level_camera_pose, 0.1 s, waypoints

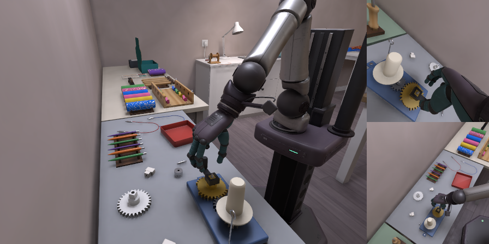R 67 330 438, 1 100 0, -90 1 -43, 45, tips 14 17 125, 23 76 126, 6 76 126, -10 40 66, -22 39 59. Camera 435, -1 43 90, 100 1 0
R517583359501600500410501457045t500500500i500500500m500500500r500500500l500500500

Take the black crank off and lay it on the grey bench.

R518590357501600500407501464045i500501500m500501500
